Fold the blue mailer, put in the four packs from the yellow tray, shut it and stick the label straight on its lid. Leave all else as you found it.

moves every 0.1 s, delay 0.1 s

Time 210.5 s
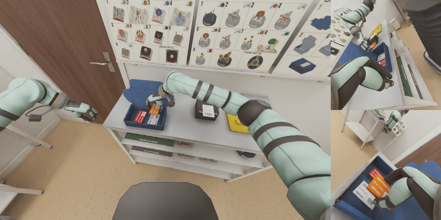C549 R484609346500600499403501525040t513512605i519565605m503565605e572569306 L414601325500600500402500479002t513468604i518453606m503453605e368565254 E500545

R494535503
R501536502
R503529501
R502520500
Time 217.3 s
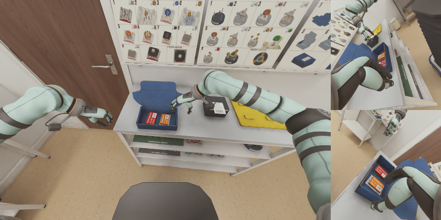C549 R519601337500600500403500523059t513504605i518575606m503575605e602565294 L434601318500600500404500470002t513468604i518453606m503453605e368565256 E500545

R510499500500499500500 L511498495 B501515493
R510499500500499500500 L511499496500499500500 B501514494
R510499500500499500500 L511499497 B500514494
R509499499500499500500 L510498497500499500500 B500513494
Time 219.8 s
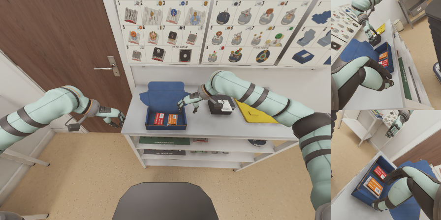C549 R525603339500600504401500516052t513507605i518572606m503571605e605567291 L448602318506599491409502459002t513468604i518453606m503453605e372569264 E500545

R477509501506498500500t500504500i500496500m500495500 L504501519489490492500
R478509501506498500500t500504500i500495500m500495500 L504501519489491492500
R479510500505497500500t500504500i500495500m500495500 L503501519489491493500
R483512501504498500500t500504500i500495500m500495500 L503501520489490493500
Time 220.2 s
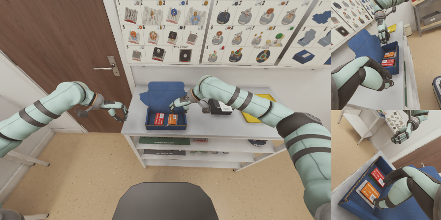C549 R515608341500599512401499512042t513511605i518567606m503565605e598571295 L450603327520595475416503446002t513468604i518453606m503453605e376572270 E500545

R487514501504499500500t500504500i500494500m500495500 L504501521489490492500
R492515500t500504500i500494500m500494500 L504502522489490492500
R496515499t500504500i500494500m500494500 L504502523490489493500
R498515499501499500500t500505500i500494500m500494500 L504502526490488494500
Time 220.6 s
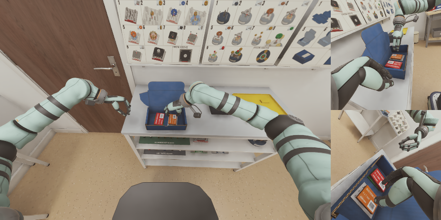C549 R508615341500599516400499510031t513516605i518560606m503559606e593576296 L452604337536585462425501433002t513468604i518453606m503453605e381575276 E500545

R500515499t500505500i500494500m500494500 L503502529491488494500
R501515499t500505500i500494500m500494500 L502502532491488494500
R501515498t500505500i500494500m500494500 L502502535491487494500
R501513498t500505500i500494500m500495500 L502502535492486494500
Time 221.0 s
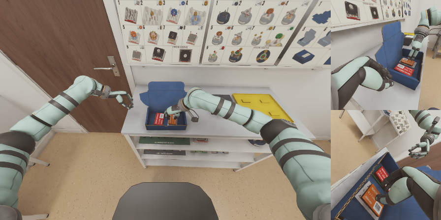C549 R508622342500599517400499509019t513521605i518553606m503551606e592580294 L453605350551574456438496421002t513468604i518453606m503453605e388577284 E500545

R500510499t500506500 L503502534492486494500
R500507499t500506500 L504502534492486495500
R501504499t500506500 L507502532492487495500
R501503499t500503499i500497499m500499499 L517500518495491497500
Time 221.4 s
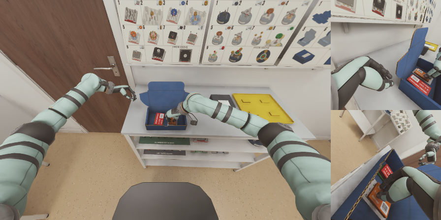C549 R508628341500599517400499509007t513528605i518547606m503547606e591583293 L455606366566562459455489411002t513468604i518453606m503453605e398577292 E500545

R501504499t500503500i500499500m500500499 L526499504499496499500
R501505499 L525498497
R502506499i500501500m500501500 L520498495501499500500
Ri500502500 L510498492501498500500
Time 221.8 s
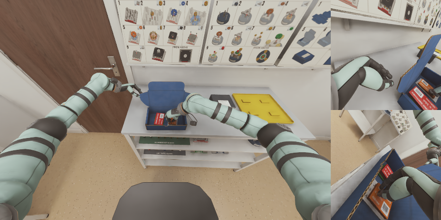C549 R507628342500598517400498509002t513531605i518545605m503546605e591584293 L464606371571558461461486409002t513468604i518453606m503453605e404578296 E500545

L501497487502497500500
L498497482506494500500
L499496478509491499500
L504496476511490499500
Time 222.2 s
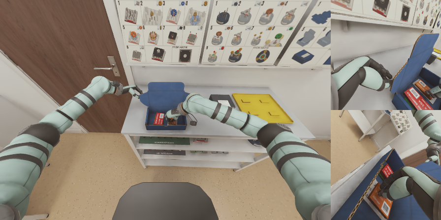C549 R507628342500598517400498509002t512532605i518546605m503547605e591584293 L466606366573560468467491406001t513467604i518453606m503453605e397580290 E500545

Ri500501501 L509496478512489500500
L513496481513490501500t500502500
Rt500500499 L516497484514492501500t501504501
Rt501500499 L518497489515494502500
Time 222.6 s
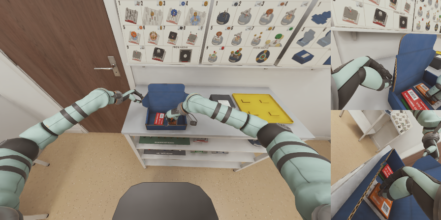C549 R507628342500598517400499509002t512532605i517546605m503547605e591584294 L469605357576564493483509402000t511465603i518453606m503453605e387582280 E500545

Ri501503501 L518497493515495504500t501502500
L517498496515495505500
Ri501505502 L516499499516496506500t500499500
Rt500502499i500501500 L514500501516496507500
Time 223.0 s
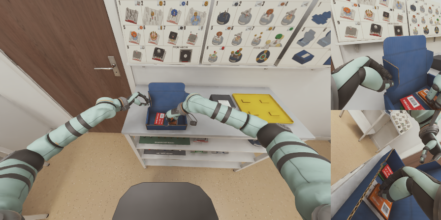C549 R507628342500599517400498509001t513532604i518544605m503547605e591584294 L476604354573567515490531405002t513469604i517454605m503453605e390592274 E500545

Rt501506498i500498499m500498499 L512501503516496507500i501499500
Rt501509497i500496498m500497499 L511501504516496508500i501498500
Rt501510497i500494498 L511501504515496508500
Rt501510496m500498499 L510502507514496507500
